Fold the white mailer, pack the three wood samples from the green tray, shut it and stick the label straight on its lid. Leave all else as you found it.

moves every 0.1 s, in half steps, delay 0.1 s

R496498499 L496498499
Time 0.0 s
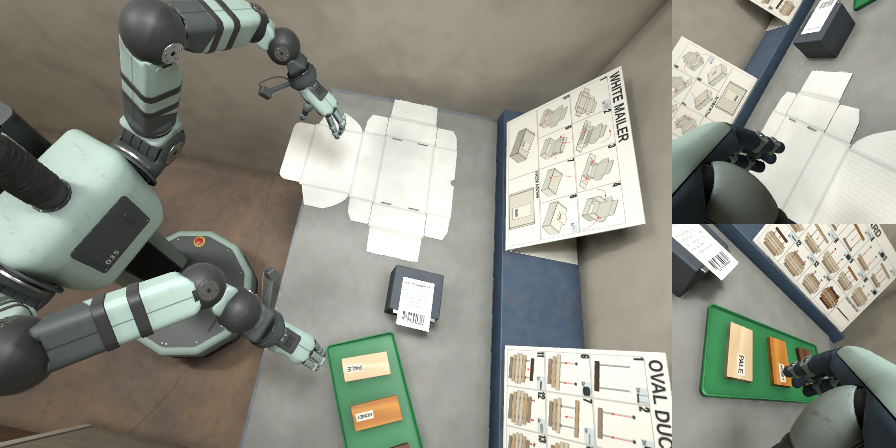C568 R488695262499600500587501450081t513490603i518589604m503590605r489590602e405624255 L498686388499600500413499550080t513510603i518411604m503411605r489410602e434605367

L499500498
L503502497
L511510490498498500500
L516518483498498501500e513504507
L524524475497496503500e514506511
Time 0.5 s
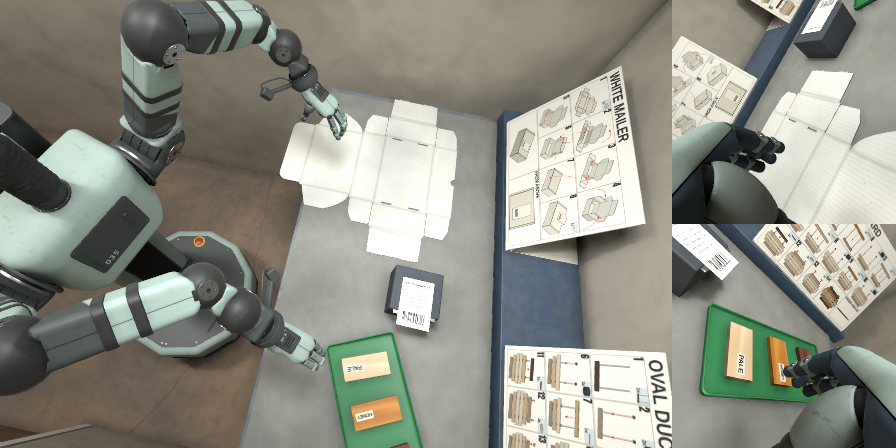C568 R488695262499600500587501450081t513490603i518589604m503590605r489590602e405624255 L499688387499600499413500549080t513510603i518411604m503411605r489410602e436606367

R498500500 L533528467496496501500e517508514
L539536458494496501500e525512514
L543538449494494501500e529514515
L545540439492494500500e529516517
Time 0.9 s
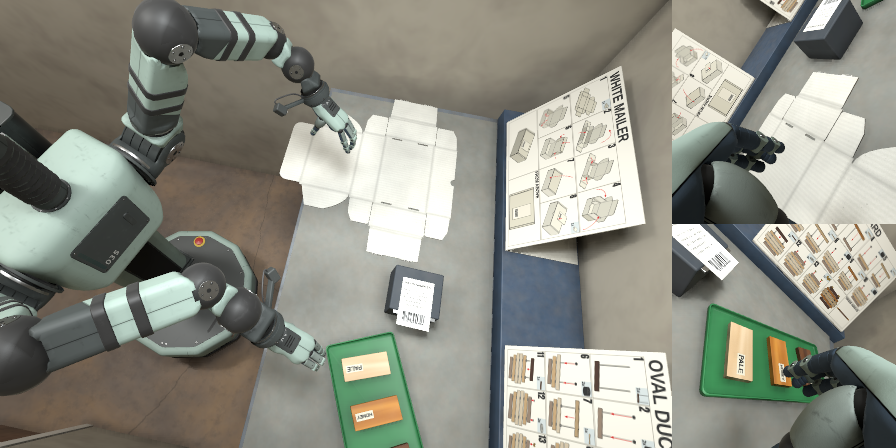C568 R488695262499600500587501450081t513490603i518589604m503590605r489590602e405624255 L507695379497600495412499547080t513510603i518411604m503411605r489410602e440608371

L548538429490492498500e530518520
L548536419489492495500e532520520
L548528409485492494500e532522520
L546520402483490492500e532524520
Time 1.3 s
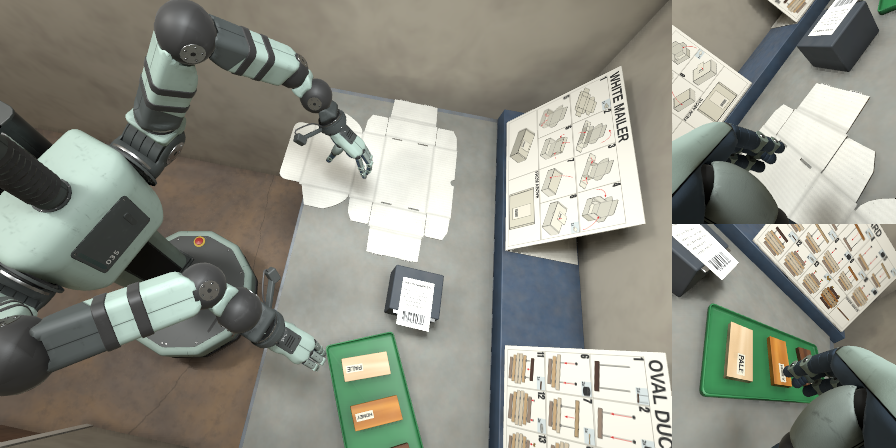C568 R488695262499600500587501450081t513490603i518589604m503590605r489590602e405624255 L517703364498599488409503542080t513510603i518411604m503411605r489410602e446612375

L545510398484490490500e532524520
L541500397484490488500e533524518
L538494400485490484500e532526514
L532488407490492481500e531526509
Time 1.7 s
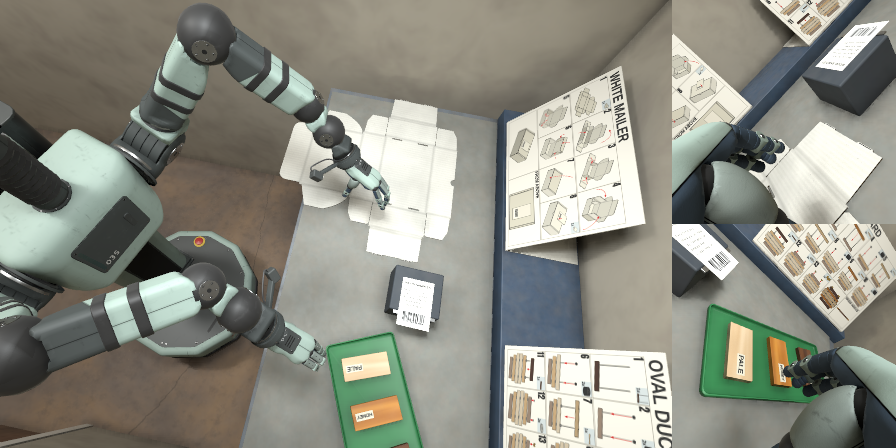C568 R488695262499600500587501450081t513490603i518589604m503590605r489590602e405624255 L527706342506597477407514534080t513510603i518411604m503411605r489410602e452616378

L529484414495494478500e530526505
L526480424499494477500e531526501
L522478435504494476500e529526499
L515476446506494475500e526524496
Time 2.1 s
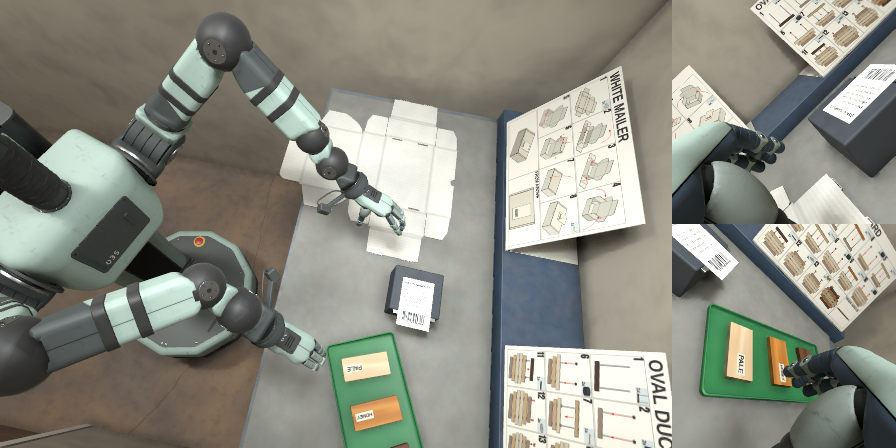C568 R488695262499600500587501450081t513490603i518589604m503590605r489590602e405624255 L534703325521594475409529529080t513510603i518411604m503411605r489410602e458621379

L511476455507496477500e524522493
L509474463507496479500e520520492
L507472469507496481500e518520494
L504474476506496483500e515518495
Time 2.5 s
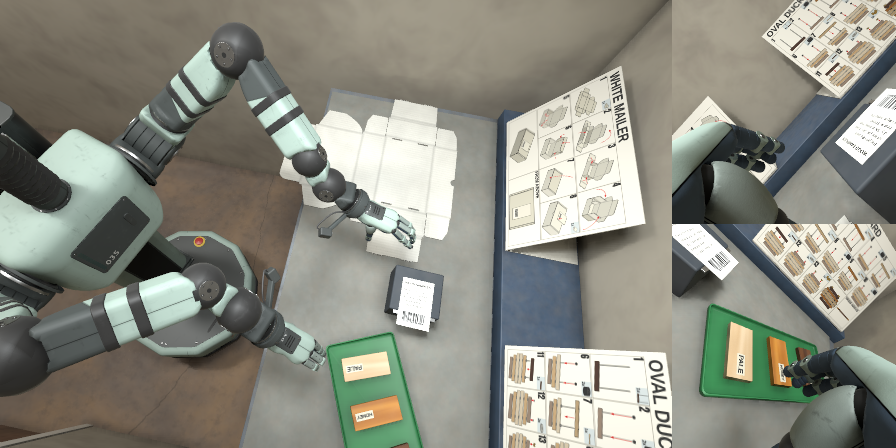C568 R488695262499600500587501450081t513490603i518589604m503590605r489590602e405624255 L538698316537591481414541528080t513510603i518411604m503411605r489410602e461625379

L502478482505496487500e514514495
L501482488502498490500e509510496
L497490493501498494500e507506496
L497494497e505504497
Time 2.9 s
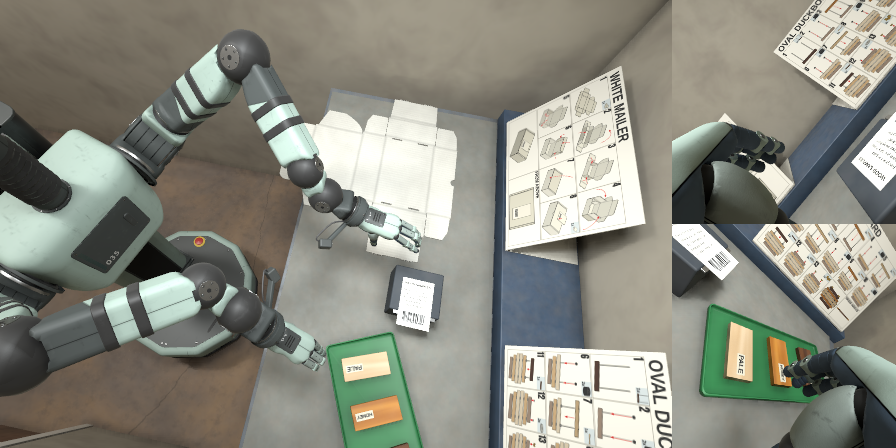C568 R488695262499600500587501450081t513490603i518589604m503590605r489590602e405624255 L539694313545588484417548528080t513510603i518411604m503411605r489410602e463627378

L497496497500500498500
hold
hold
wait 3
L494496499
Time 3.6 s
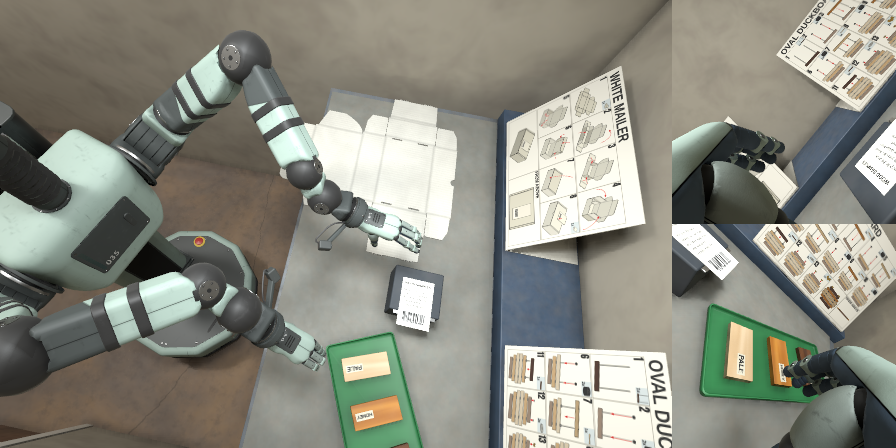C568 R488695262499600500587501450081t513490603i518589604m503590605r489590602e405624255 L539694313546587484417549528080t513510603i518411604m503411605r489410602e463627378

hold
hold
hold
R496496499 L496496501
R496486499e502490500 L496486501e503490497
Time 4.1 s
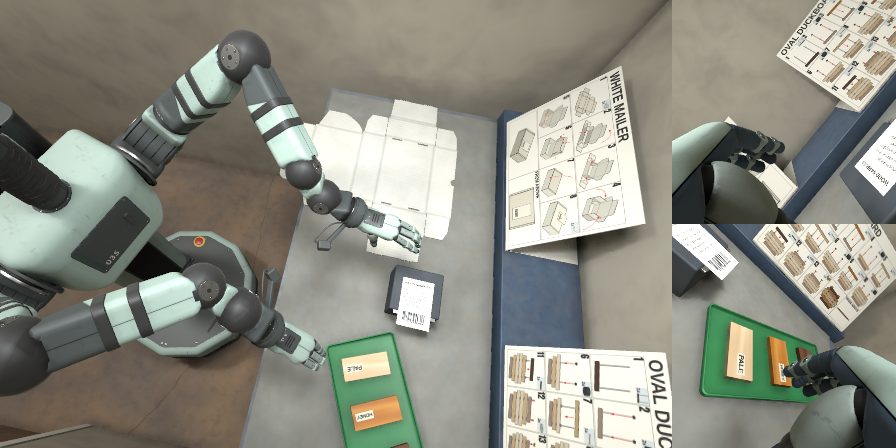C568 R488695262499600500587501450081t513490603i518589604m503590605r489590602e405624255 L539693313546587484417549528080t513510603i518411604m503411605r489410602e463627378

R496470499e504474501 L496470499e503474497
R498456500e504462501 L498454500e503460497
R496450499e504458501 L496450499e501456496
R496452499e502458500 L498452500e501456496
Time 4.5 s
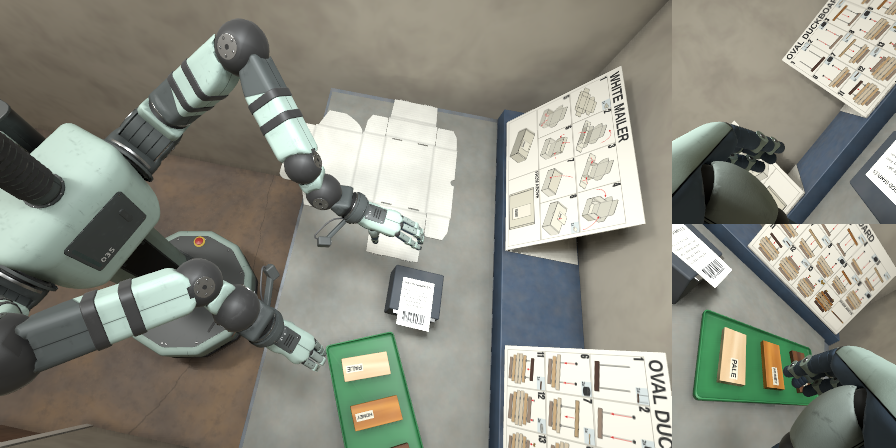C568 R488687262499600500587501450081t513490603i518589604m503590605r489590602e404617255 L539685313546587484417549528080t513510603i518411604m503411605r489410602e463619379

R496462499e504464499 L496462499e505462495
R498482500e506480499 L498480500e505480495
R498496500
hold
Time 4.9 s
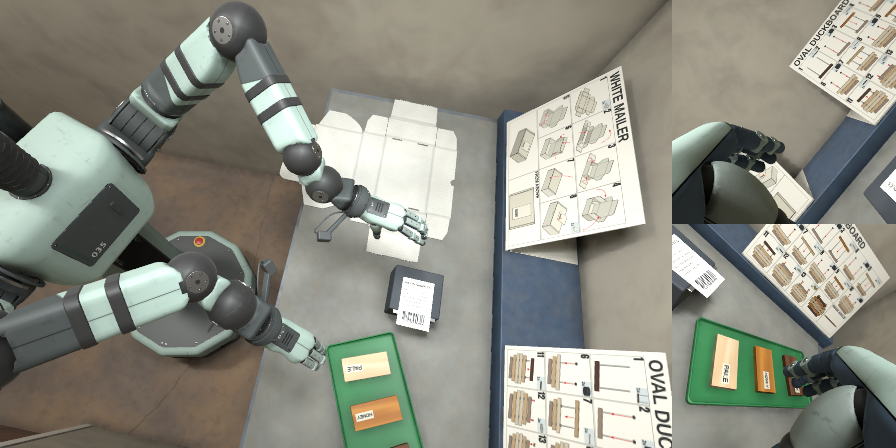C568 R488683262499600500587501450081t513490603i518589604m503590605r489590602e405611255 L539681313546587484417549528080t513510603i518411604m503411605r489410602e463614378

hold
hold
hold
B501504506
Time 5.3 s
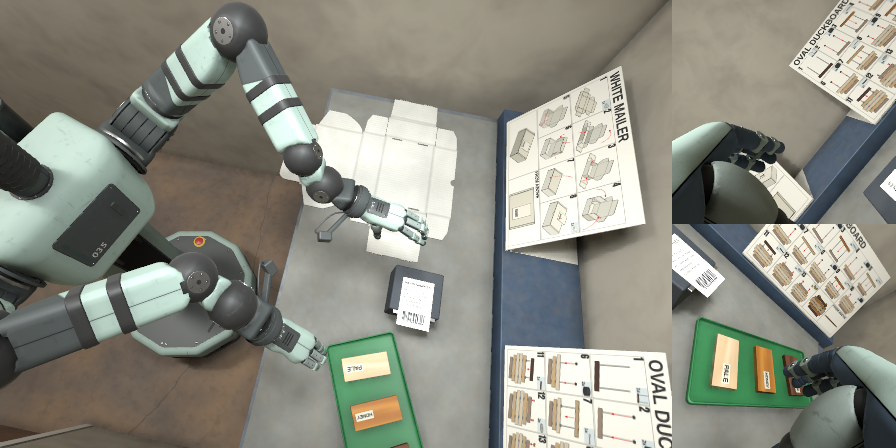C568 R488682262499600500587501450081t513490603i518589604m503590605r489590602e405611255 L539681313546587484417549528080t513510603i518411604m503411605r489410602e463614378

B503513519
B505525534
B506535549
B507544561
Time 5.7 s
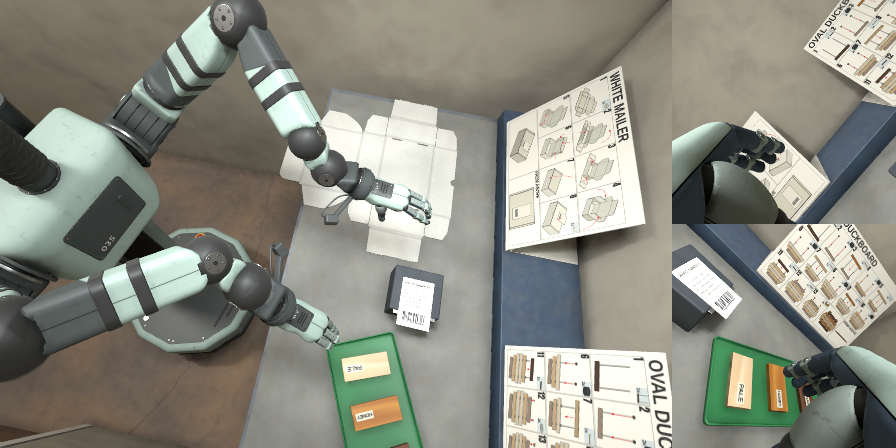C568 R499682278500600501591501458081t513490603i518589604m503590605r489590602e417612265 L545680334548587489415549521080t513510603i518411604m503411605r489410602e464614393

B508550569
B508553574
B508553575
B507551572
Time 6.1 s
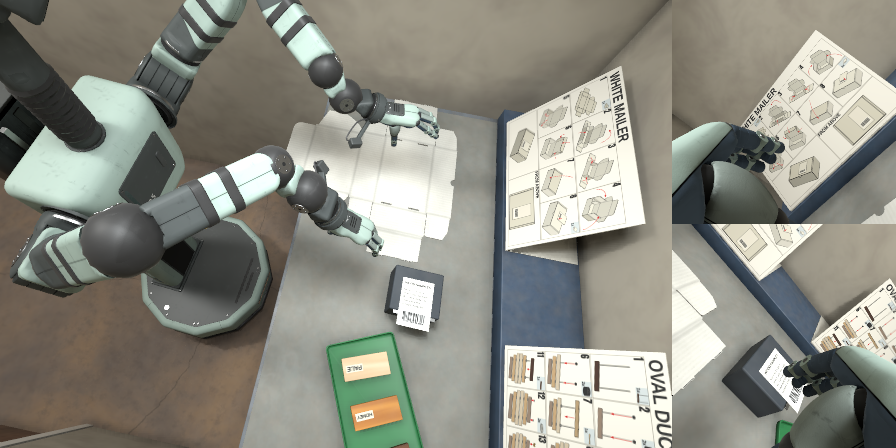C568 R520683326499600500597501478081t513490603i518589604m503590605r489590602e442611295 L554681390549587498413549502080t513510603i518411604m503411605r489410602e462614430

B507547565
B506540556
B506530543
B504520528
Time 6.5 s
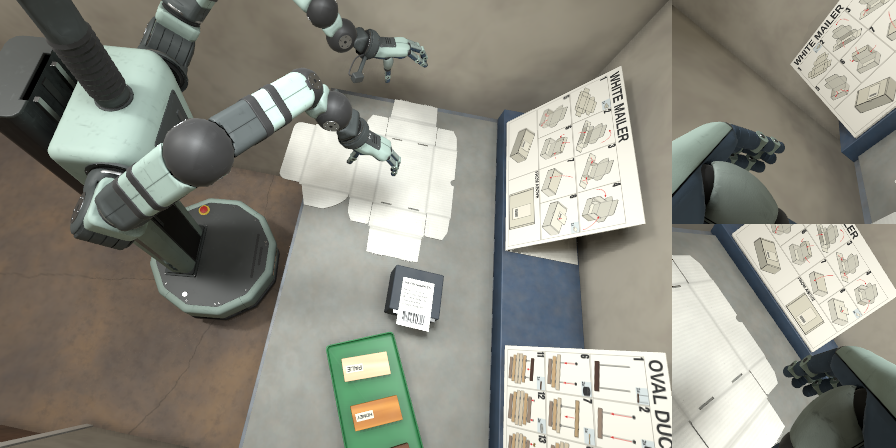C568 R529682366499600499600501494081t513490603i518589604m503590605r489590602e457611321 L552681434548587506414549488080t513510603i518411604m503411605r489410602e454614458

hold
hold
hold
hold
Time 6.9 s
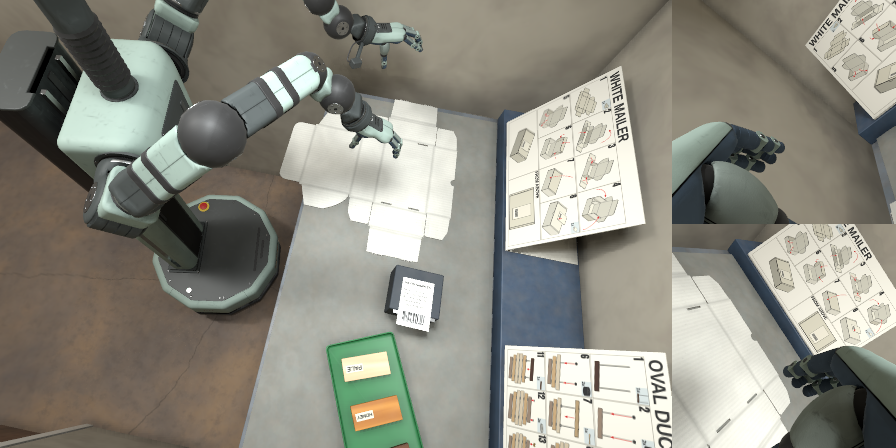C568 R530682369499600500600501496081t513490603i518589604m503590605r489590602e459611324 L551680438548587508414549487080t513510603i518411604m503411605r489410602e453614461

hold
hold
L497498500
hold
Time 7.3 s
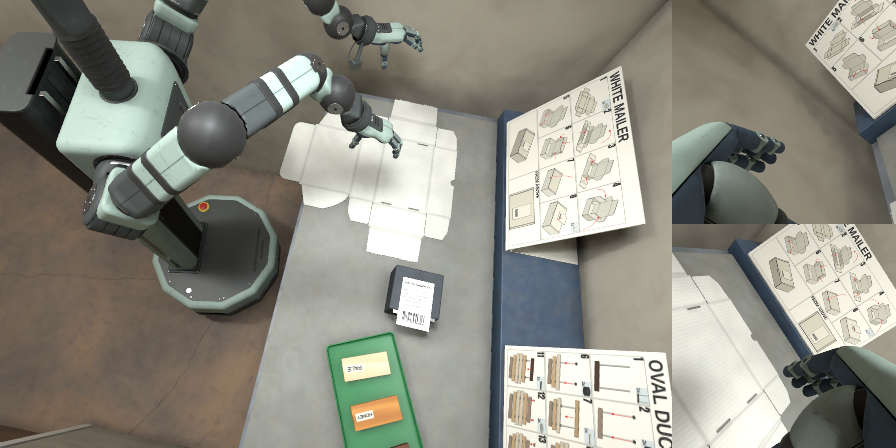C568 R530682371499600500600501496081t513490603i518589604m503590605r489590602e459612325 L551681439548587507414549486080t513510603i518411604m503411605r489410602e453614462

hold
hold
hold
E492501
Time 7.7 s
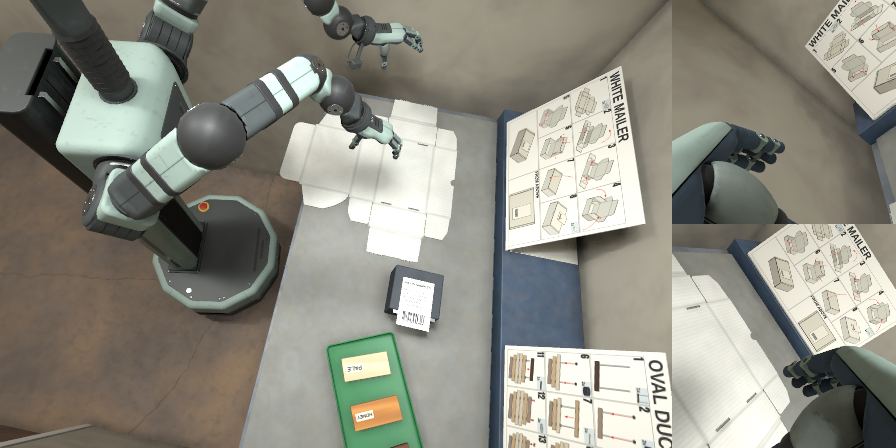C568 R530682370499600500600501496081t513490603i518589604m503590605r489590602e459611325 L551681438548587507414549486080t513510603i518411604m503411605r489410602e453614461

E469504
E435509
E402514
E380517
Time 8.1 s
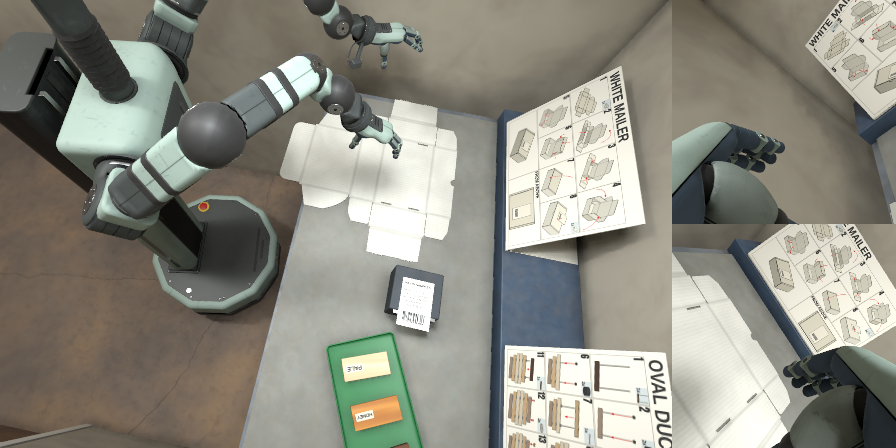C568 R530682370499600500600501496081t513490603i518589604m503590605r489590602e459611325 L551681439548587507414549486080t513510603i518411604m503411605r489410602e453614461

E376517
E390515
E421511
hold
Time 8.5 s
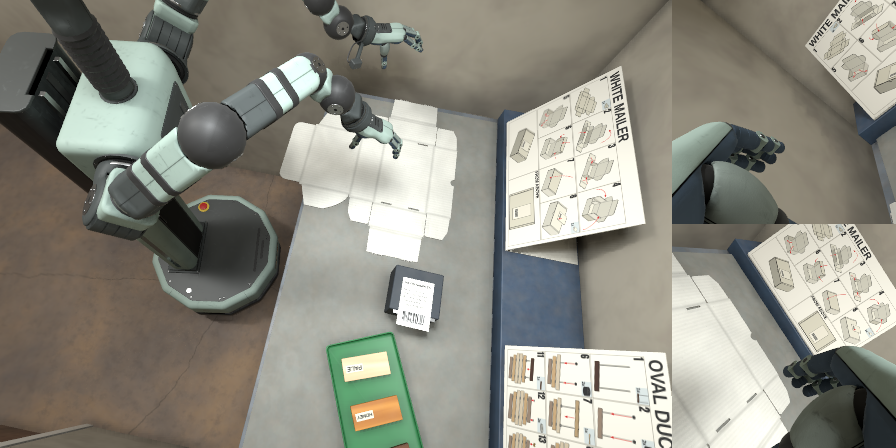C568 R530682370499600500600501496081t513490603i518589604m503590605r489590602e459611325 L551681439548587507414549486080t513510603i518411604m503411605r489410602e453614461

hold
hold
hold
hold
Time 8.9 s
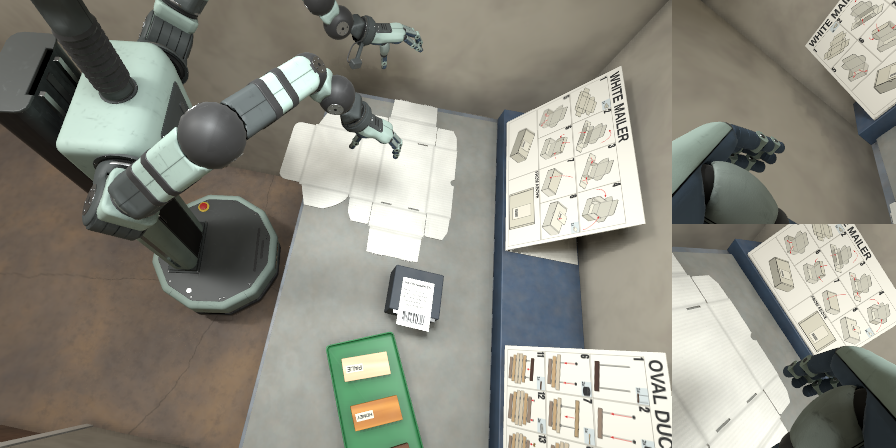C568 R530682370499600500600501496081t513490603i518589604m503590605r489590602e459611325 L551681439548587507414549486080t513510603i518411604m503411605r489410602e453614461

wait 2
Rt504502501i500502499
Rt528520501i501511495m500507499r500503499
Rt548546491i503519490m500518495r499510496
Rt544567474i504527480m500527490r497520490
Rt512574461m500525487r497522487
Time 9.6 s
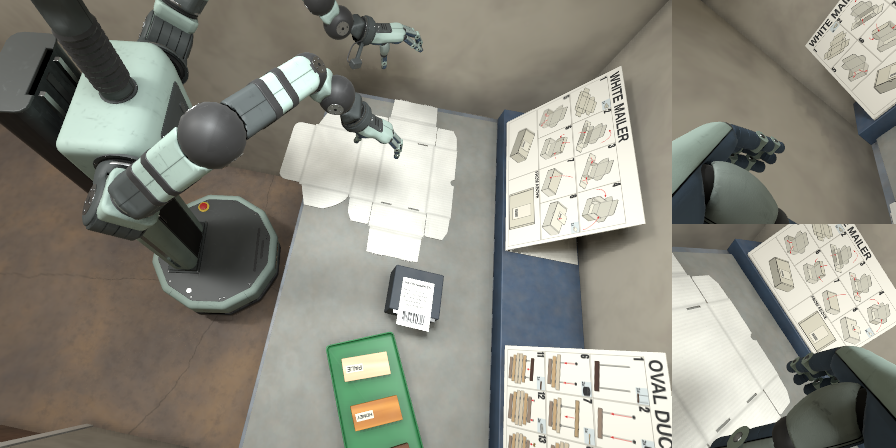C568 R530682370499600500600501496071t553519601i520603598m503603603r489597600e459611325 L551681439548587507414549486080t513510603i518411604m503411605r489410602e453614461

Rt487555468m500520486
Rt481530482r499508493
Rt491509494i500501499m500504496
Rt496496504i495483512m500482512r500494504
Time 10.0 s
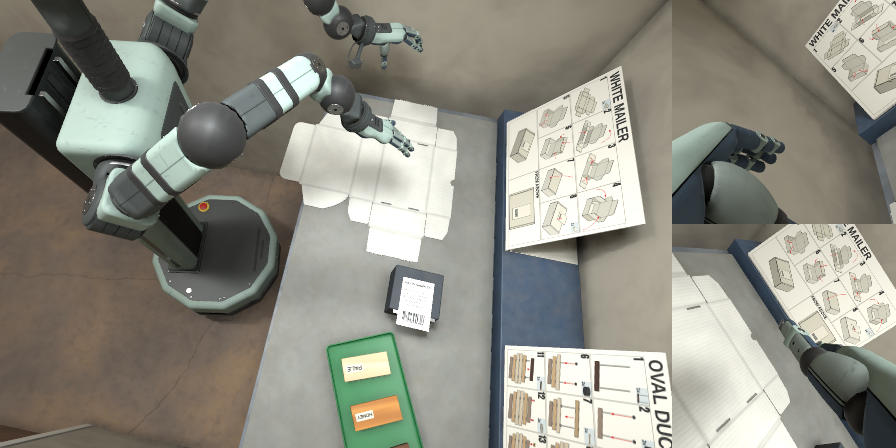C568 R530682370499600500600501496025t551584564i521616587m503627588r486616587e459611325 L551681439548587507414549486080t513510603i518411604m503411605r489410602e453614461

Rt494484510i493456521m500442516r501462515
Rt486472510i494436515m501418489r504427498
Rt477465501i498446504m502434465r505430467
Rt477469495m501469464r504459459
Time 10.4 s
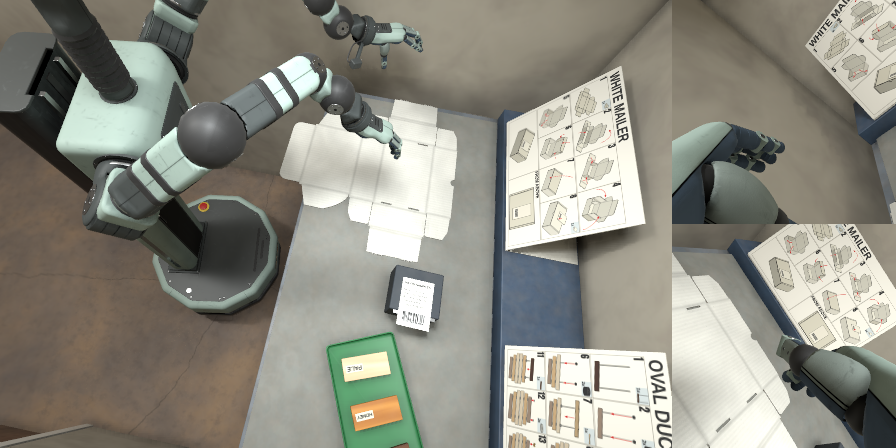C568 R530682370499600500600501496000t539565574i514561608m504553593r489557596e459611325 L551681439548587507414549486080t513510603i518411604m503411605r489410602e453614461

hold
Rt492491497i500497499m501498494
Rt496497498i500497499m500500495r500499495
Rt497498498i500498499r500500496 Lt504498501i500498499
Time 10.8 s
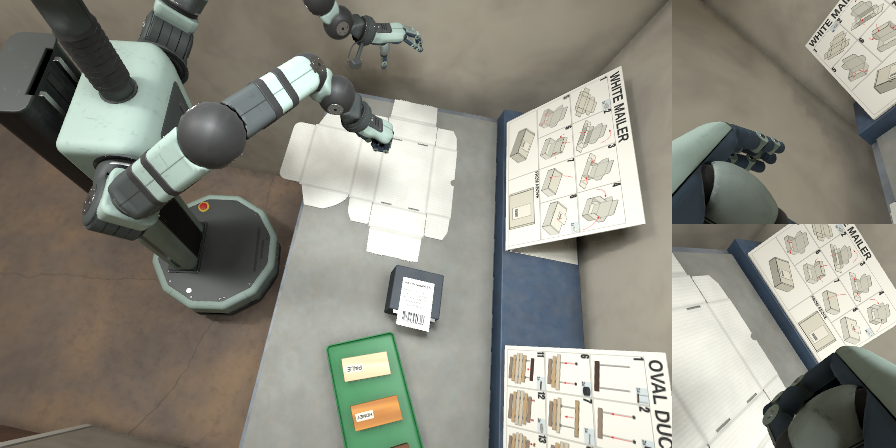C568 R530682370499600500600501496000t520539570i514542605m505536565r492533560e459611325 L551681439548587507414549486080t513510603i518411604m503411605r489410602e453614461

Rm500500498 Lt528480501i501489495m500493499r500498499
Rr500501498 Lt548455491i503481490m500482495r499490496
Lt544433474i504473480m500473490r497480490
Rt500500499 Lt512426461m500474487r497477487
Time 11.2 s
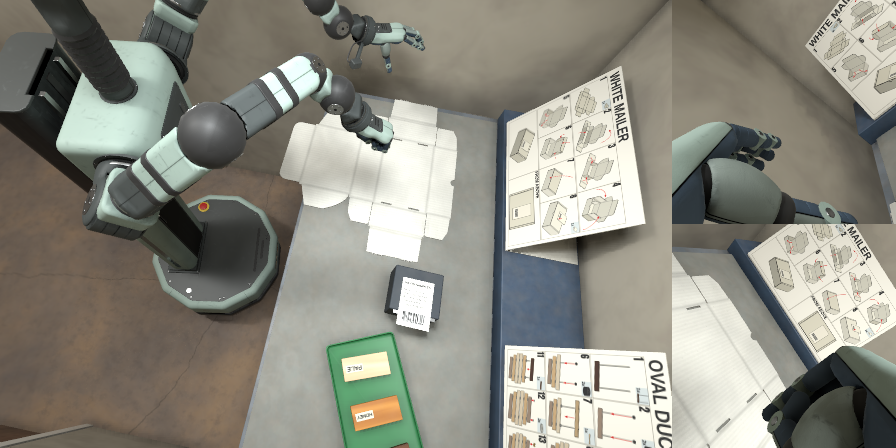C568 R530682370499600500600501496000t518537568i514540604m505537562r492534556e459611325 L551681439548587507414549486071t553482601i520397598m503397603r489403600e453614461

Lt487444468m500480486r497480485
hold
Lt490491495i500499499m500497497
Lt496504504i495517512m500518513r500506505
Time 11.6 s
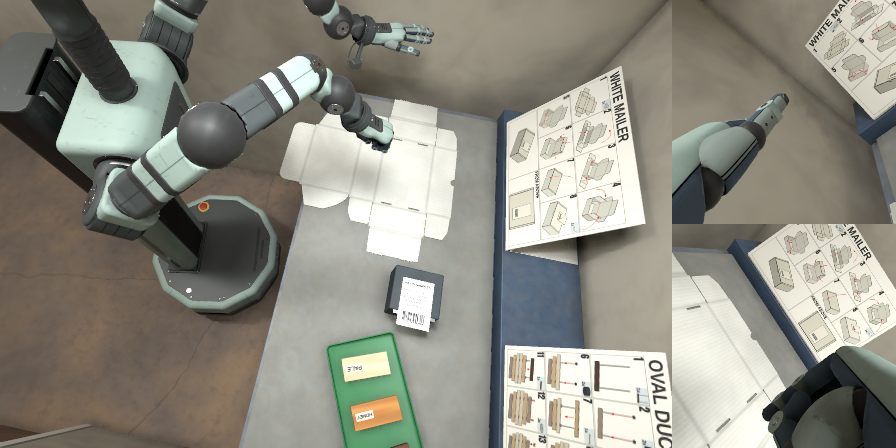C568 R530682370499600500600501496000t518537567i514540604m505536562r492534555e459611325 L551681439548587507414549486024t552416564i521384587m503373588r486380584e453614461

Lt494517510i493544521m500558516r502541518
Lt486528510i494564515m501582488r505576501
Lt476536502i498554504m502566464r505574468
Lt476532494i500531497m501530464r503542459
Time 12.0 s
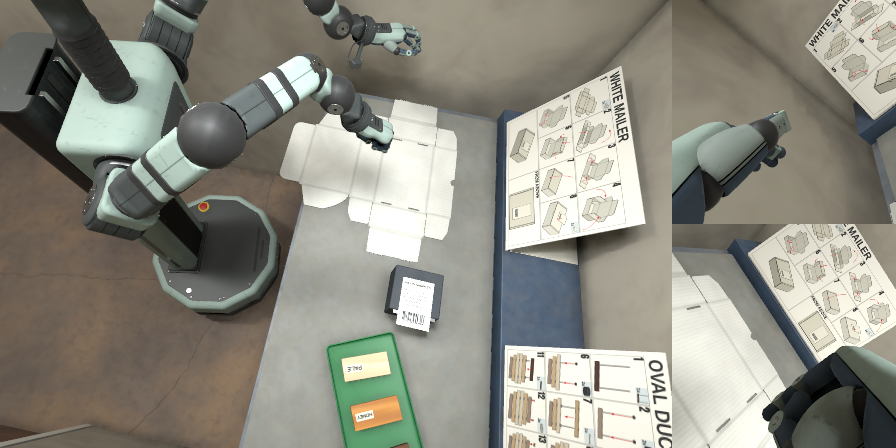C568 R530682370499600500600501496000t518537567i514540604m505536562r492534555e459611325 L551681439548587507414549486000t539435574i514439608m504448593r490442596e453614461

Lt483521494i500509498
Li500502499m501502494
Lt497502498m500501495r501500495
R515510479500500494500 L498530498t498502499i500502499r500500496
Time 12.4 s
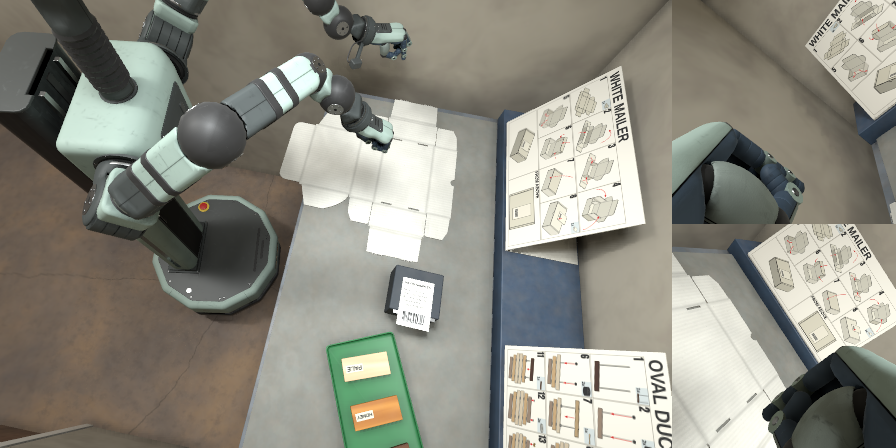C568 R530682370499600500600501496000t518537567i514540604m505536562r492534555e459611325 L551681439548587507414549486000t519462569i514458605m505464565r491466560e453614461

R546528448499498482500 L500584498t499501499m500500498r500500497
R571542423499498472500 L504630498
R581548415501498468500 L506644496i500501500
R579548415501498468500 L502644498
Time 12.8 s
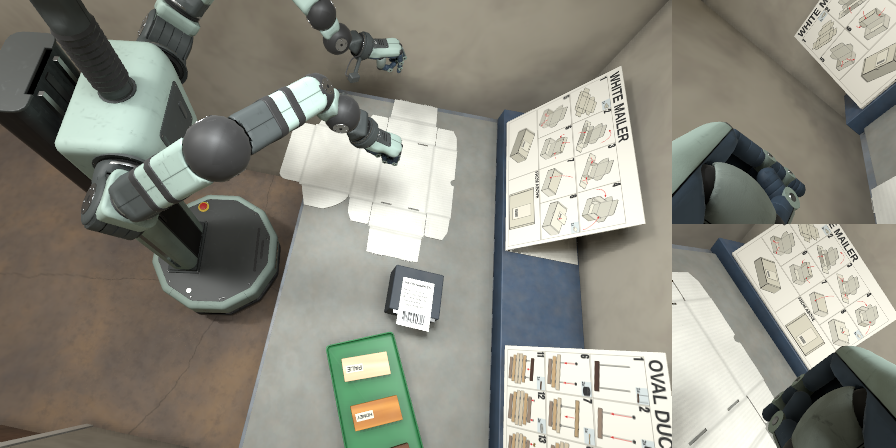C568 R541689359513599499599487497000t518537567i514540604m505536562r492534555e463616317 L551699439548587508414549486000t518463568i514459604m505464563r491466556e463624460

R575546415501498468500 L496642498e559592484
R575544417499498468500 L494610498e544578486
R577548417499498468500 L494554500
R571560423501498470500 L498510498
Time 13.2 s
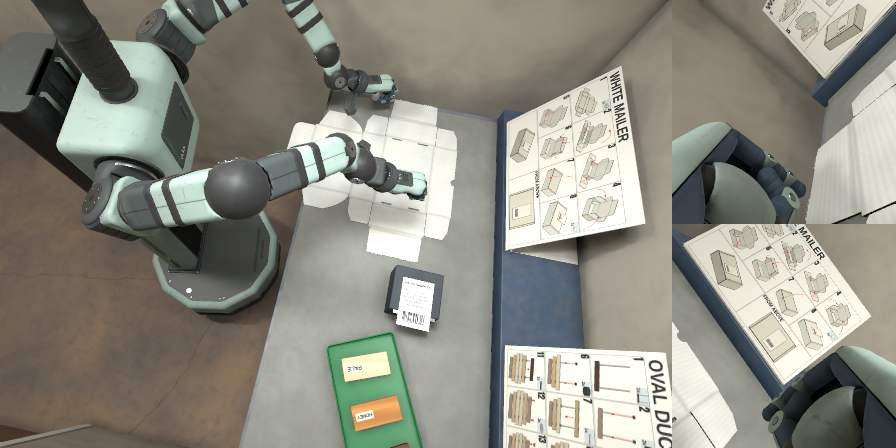C568 R558699342535594499594465499000t518537567i514540604m505536562r492534555e469627307 L551725438548587507414549486000t518463567i514460605m505464563r491466556e472638457

R560576432501498474500
R542596451499498480500
R521614475
R506596496
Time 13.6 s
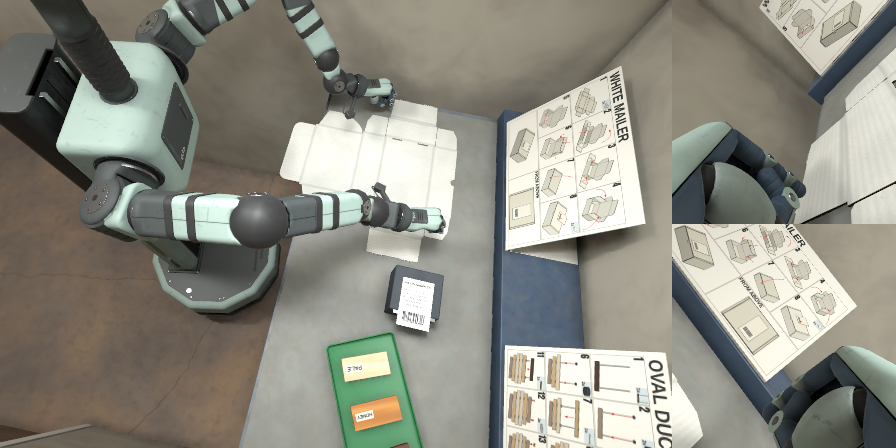C568 R570716329549587499587451500000t518537567i514540604m505536562r492534555e475644305 L551726438548587507414549486000t518463567i514460605m505464563r491466556e472638457

R498548502
hold
L496496500
hold
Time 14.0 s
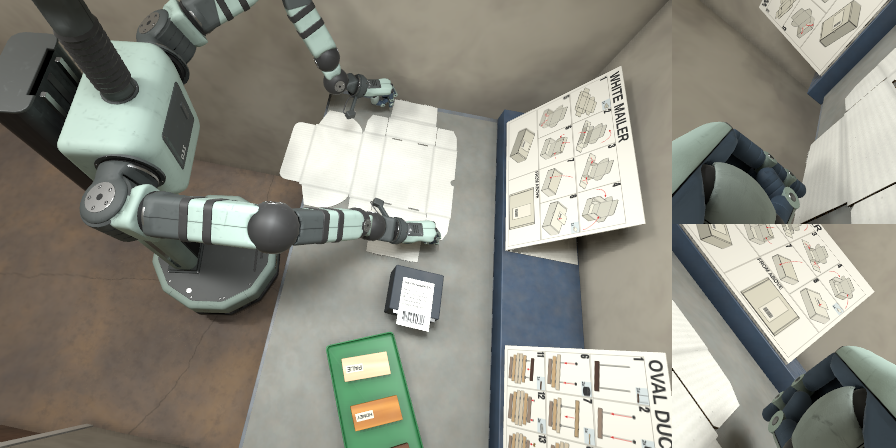C568 R570726330550587499587450500000t518537567i514540604m505536562r492534555e476649306 L551725438548587507414549486000t518463567i514460605m505464563r491466556e472638457

hold
hold
L500500500
hold
